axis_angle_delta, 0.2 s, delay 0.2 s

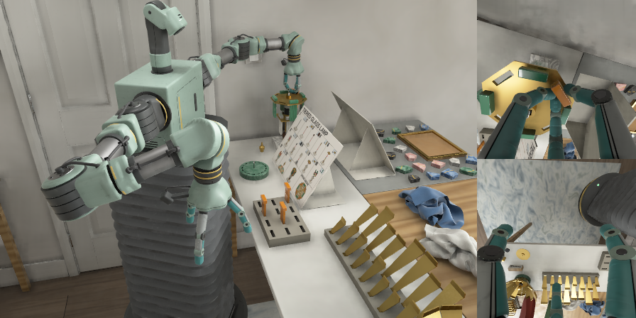R 336 -450 373, 0 0 -100, 0 100 0, 142, tips 0 -82 147, 71 41 147, -71 41 147. L 314 780 279, 2 6 -100, 28 96 7, 10, tips 0 22 147, 7 -6 145, -7 -6 144. Base. Camera 612 -1128 969, -26 83 -49, 96 28 -3

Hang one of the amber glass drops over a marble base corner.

right position: 0.0 0.0 0.0; rotation: 0.93 -0.25 -0.26 0.1; index: 0.0 0.0 0.0
left position: 0.0 0.1 -0.1; rotation: -0.10 -0.99 -0.05 0.3; gripper: 2.3; thumb: 0.0 0.6 0.0; index: 0.8 -0.4 0.0; middle: -0.8 -0.4 0.1
base: 0.0 0.0 0.0
